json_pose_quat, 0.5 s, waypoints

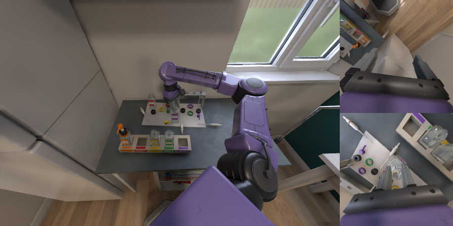R 474 -370 205, -18 -11 -98, -18 98 -7, 27. L 380 249 534, 0 0 -100, 0 100 0, 94. Base. Head -38 46. Camera 114 -50 653, 55 -43 -72, -61 -79 0
{"right": {"position": [0.474, -0.370, 0.205], "rotation": [0.096, 0.085, -0.991, 0.046], "gripper": 0.027}, "left": {"position": [0.380, 0.249, 0.534], "rotation": [0.000, 0.000, -1.000, -0.001], "gripper": 0.094}, "base": [0.000, 0.000, 0.000], "head": [-0.661, 0.804]}

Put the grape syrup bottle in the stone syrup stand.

{"right": {"position": [0.340, -0.316, 0.210], "rotation": [0.102, 0.086, -0.988, 0.077], "gripper": 0.022}, "left": {"position": [0.379, 0.250, 0.534], "rotation": [0.000, 0.000, -1.000, 0.000]}}
